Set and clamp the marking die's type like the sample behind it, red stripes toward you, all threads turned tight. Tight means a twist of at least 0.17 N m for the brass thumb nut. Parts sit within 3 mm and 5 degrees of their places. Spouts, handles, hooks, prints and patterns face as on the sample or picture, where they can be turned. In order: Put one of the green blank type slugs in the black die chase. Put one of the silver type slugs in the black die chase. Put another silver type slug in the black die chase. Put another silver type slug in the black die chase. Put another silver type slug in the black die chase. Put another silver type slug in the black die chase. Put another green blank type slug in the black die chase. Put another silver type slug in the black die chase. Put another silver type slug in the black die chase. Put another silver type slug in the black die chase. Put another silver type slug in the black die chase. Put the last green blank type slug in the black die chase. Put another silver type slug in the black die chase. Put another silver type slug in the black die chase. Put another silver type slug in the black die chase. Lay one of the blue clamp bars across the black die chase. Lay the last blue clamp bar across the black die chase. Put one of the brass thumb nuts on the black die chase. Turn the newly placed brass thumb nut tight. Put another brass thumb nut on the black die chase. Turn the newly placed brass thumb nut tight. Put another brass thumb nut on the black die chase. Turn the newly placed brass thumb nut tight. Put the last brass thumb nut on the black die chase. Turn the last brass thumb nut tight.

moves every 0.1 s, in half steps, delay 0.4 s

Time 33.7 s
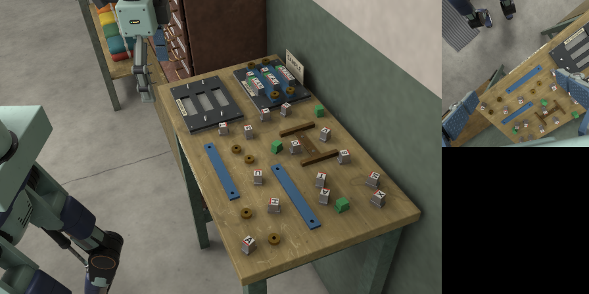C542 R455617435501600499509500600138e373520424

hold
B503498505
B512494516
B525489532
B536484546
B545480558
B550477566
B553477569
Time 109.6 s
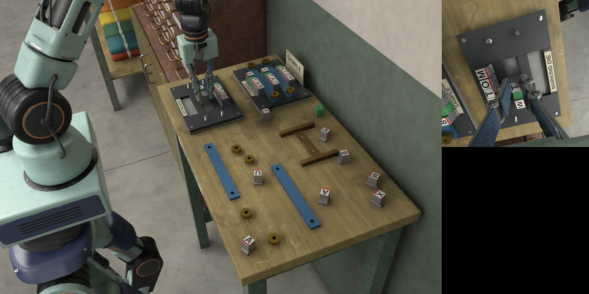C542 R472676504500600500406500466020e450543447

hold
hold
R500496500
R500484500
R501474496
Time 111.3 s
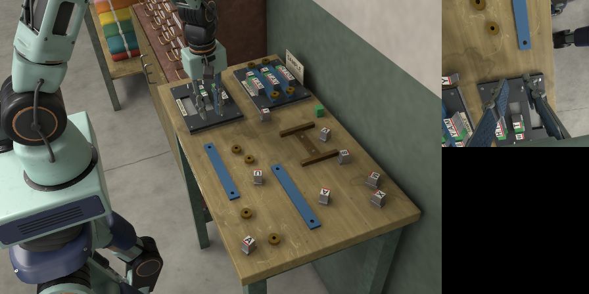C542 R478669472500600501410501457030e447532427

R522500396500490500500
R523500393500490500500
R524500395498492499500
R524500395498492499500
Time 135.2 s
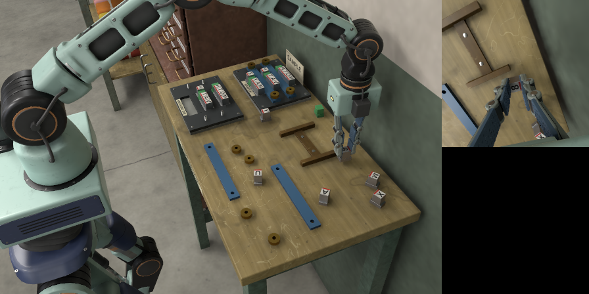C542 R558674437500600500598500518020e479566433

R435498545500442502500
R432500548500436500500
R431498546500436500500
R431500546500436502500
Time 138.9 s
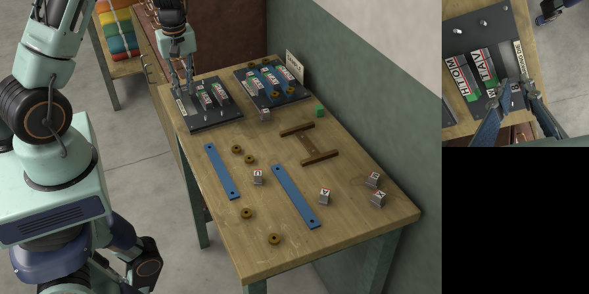C542 R457673507500600500405500468020e445540447

R499508502
R499506502
R500504500
R500502500
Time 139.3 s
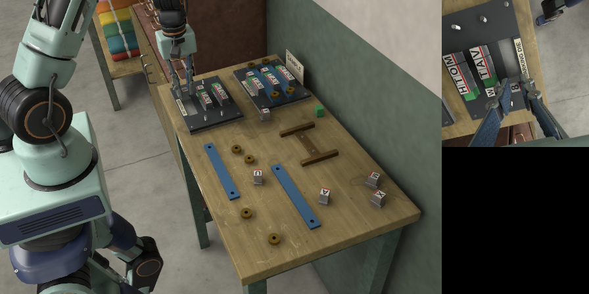C542 R457674508500600500406500466020e446541449

hold
hold
R500500500500500500510
hold
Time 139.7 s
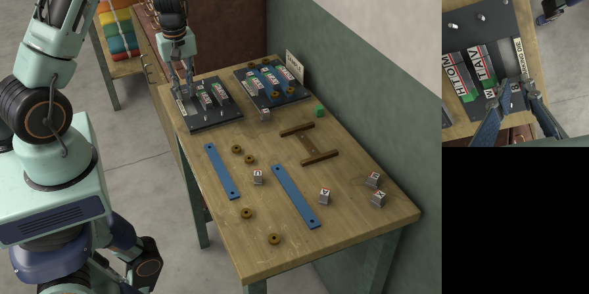C542 R457676508500600500406500466020e446542449

hold
hold
R500494500
R500484500
R504474499500502500500
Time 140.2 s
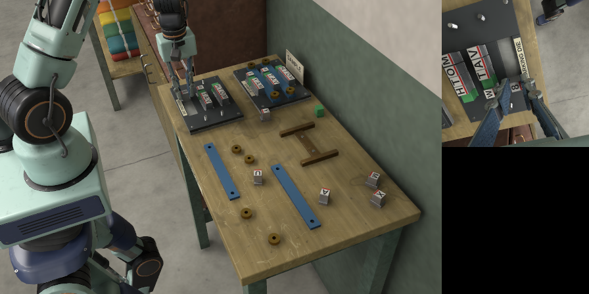C542 R457676508500600500406500466030e446542450

R514468497500508500500
R533474492502518501500
R556486486504530501500
R579498478504544501500
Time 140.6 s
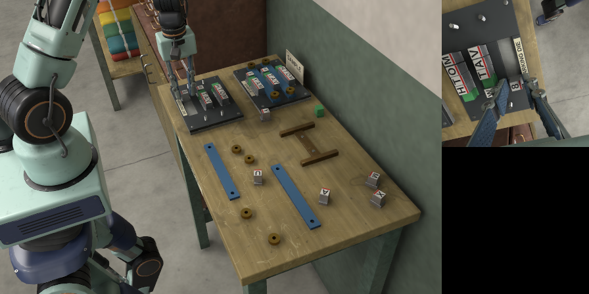C542 R457674508500600500406500466030e446541449

R597502474506554500500
R606502472506558500500
R608500471506560499500
R606500472505560497500
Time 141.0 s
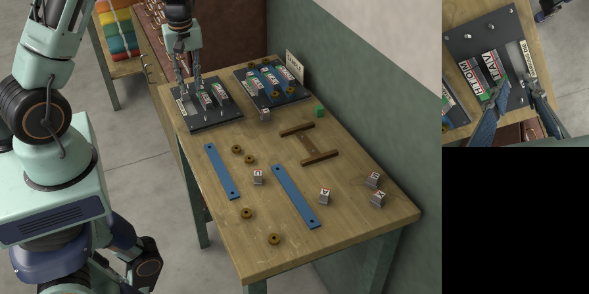C542 R464669506500600502402500479030e446539444

R606500472507558496500
R606500472507560496500
R606500472505560495500
R606500472505560495500
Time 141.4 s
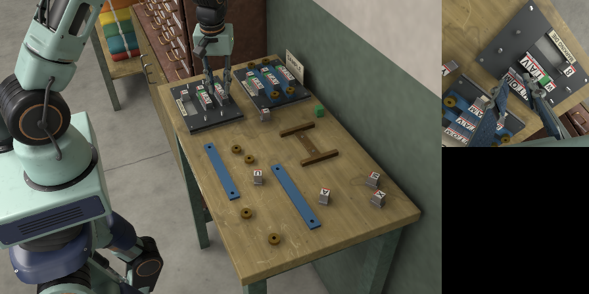C542 R486669500501600506402500522030e452541440

R602502473505558495500
R604502472504558493500
R607502474502558491500
R597506476502554493500
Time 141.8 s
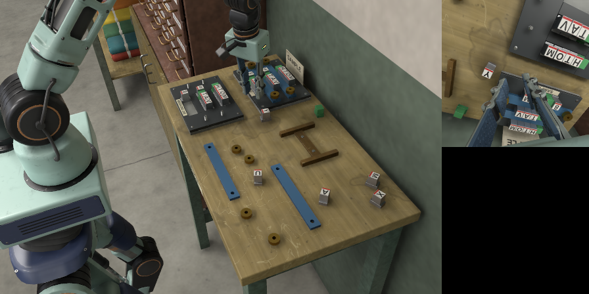C542 R512669493508599509426500567030e459545439

R588514480502550493500
R568518483500538494500
R543516489499524496500
R523510494499514496500
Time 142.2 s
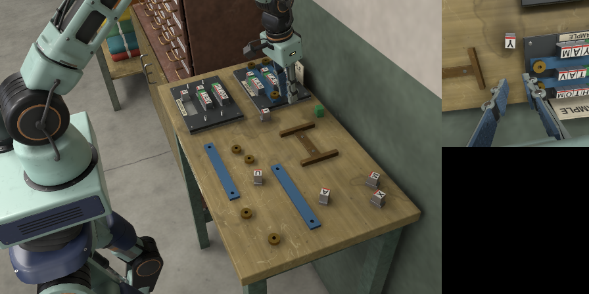C542 R535670487516599507461500592030e465553442

R510506498
hold
hold
hold
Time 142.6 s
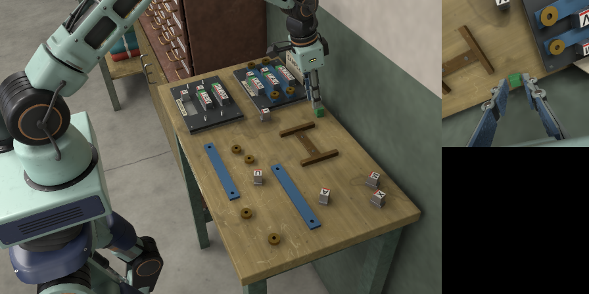C542 R548673484519598503485500599030e468559445

hold
R500508502501494498500
R500518502503492495500
R500524500501494496500
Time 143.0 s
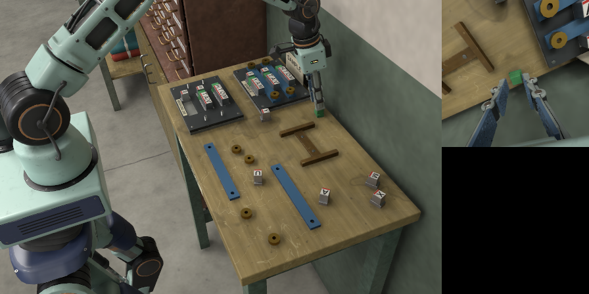C542 R549673483521598502488500599030e468560446

R500526500
R500520500500498498500
R500514500
R500506500
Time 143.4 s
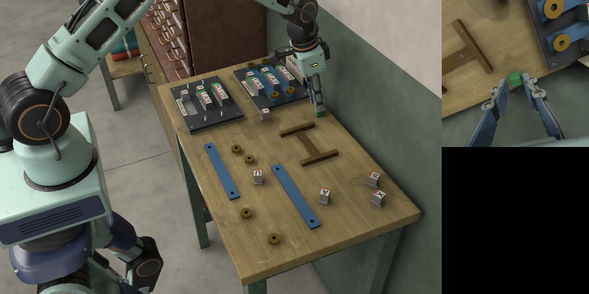C542 R549677483523597504483500599030e469560445

R500502500
hold
hold
R500500500500500500485
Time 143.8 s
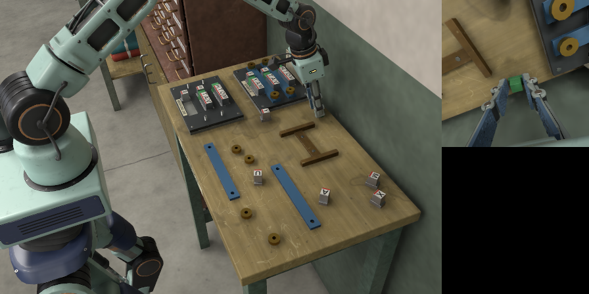C542 R549680483524597504482500598030e469562446

hold
hold
hold
R500498500
R500488500
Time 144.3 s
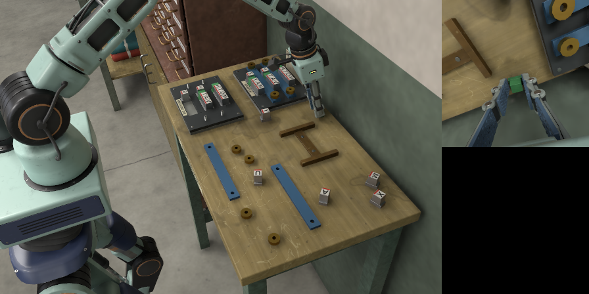C542 R549680483524597504482500598020e469562446

R498472500
R492452502500496500500
R484440504500492500500
R465450507500480502500
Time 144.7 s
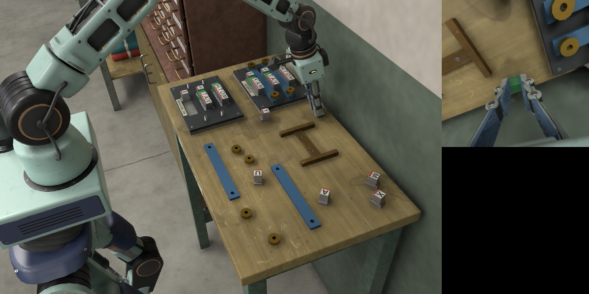C542 R549680483524597504482500598020e469562446

R441470511500468502500
R417486514500454500500
R399494517500446500500
R393500518500442500500
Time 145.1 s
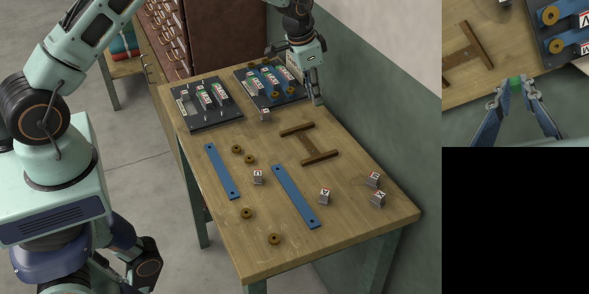C542 R547669484524597506478500597020e466556444

R394500520500442502500
R392500521499440502500
R394500520499440502500
R392500521500440502500
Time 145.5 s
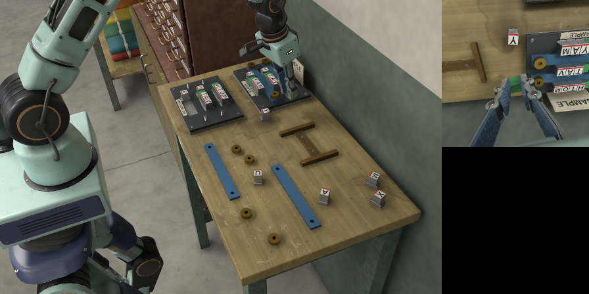C542 R527666488521597514445500583020e459545438

R394498520500442502500
R394500520500442502500
R394500522500440502500
R394500522500440502500
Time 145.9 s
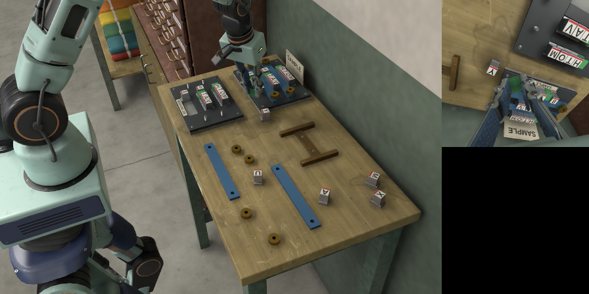C542 R504666492513597520414501551020e454538432

R396500522500442502500
R408506519500448502500
R425512514500458502500
R449526511500472502500
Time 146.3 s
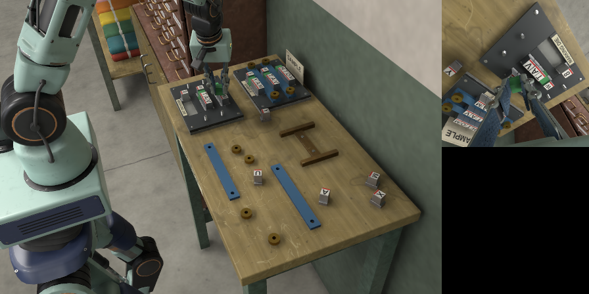C542 R481666497503597524400501508020e450534428

R473534507500484500500
R486530503
R498520500
R500510498
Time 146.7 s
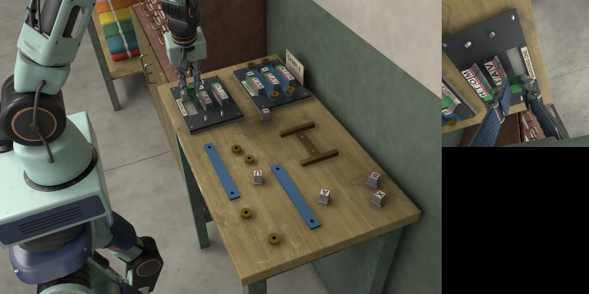C542 R461669501493597523404501470020e451535429

hold
hold
R499502504500498500500
R500506506
